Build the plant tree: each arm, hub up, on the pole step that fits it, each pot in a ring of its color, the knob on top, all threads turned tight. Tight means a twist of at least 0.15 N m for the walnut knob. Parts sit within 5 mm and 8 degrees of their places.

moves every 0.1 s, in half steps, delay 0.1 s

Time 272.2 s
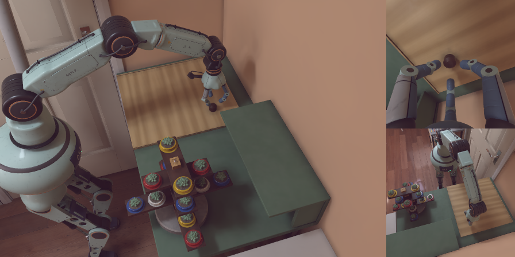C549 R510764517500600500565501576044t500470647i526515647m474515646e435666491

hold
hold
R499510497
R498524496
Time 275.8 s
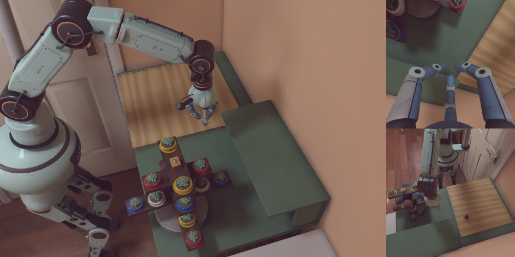C549 R498722454500600500484500599022t500481647i516509646m484510647e416632460

R502520534
R501534555
R499544568502498501500
R503550578510492504500
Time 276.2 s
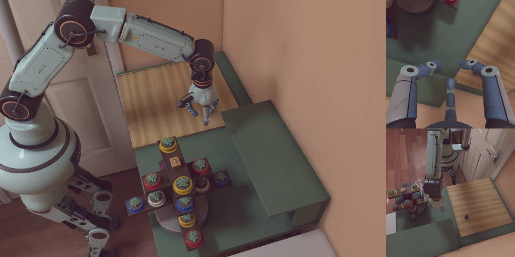C549 R499726461500600500484500599044t500470647i526515646m474515647e417633463

R505552579516488505500
R506556580517486506500
R506556580519484507500
R506556580520484506500
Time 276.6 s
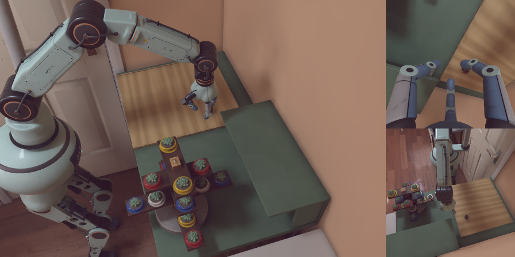C549 R499739481494599510475489596046t500469647i527515646m474515647e425642469

R510556577520486506500
R514556575520486506500
R517558575521486504500
R520556569519486503500
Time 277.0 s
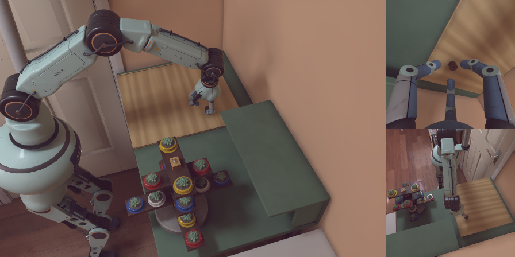C549 R501752498487596524465473590046t500469647i527515646m474516647e433654474

R520548558518488502500
R517536541513492501500
R513522525507496500500
R505512510
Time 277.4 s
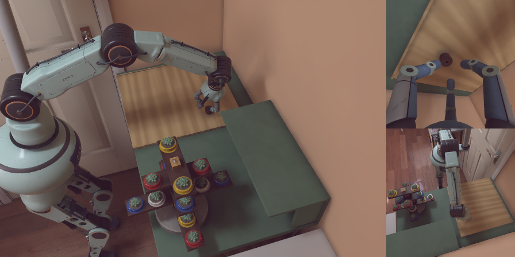C549 R505760509483593532460464584046t500469647i527515646m474516647e438664477

hold
hold
hold
hold
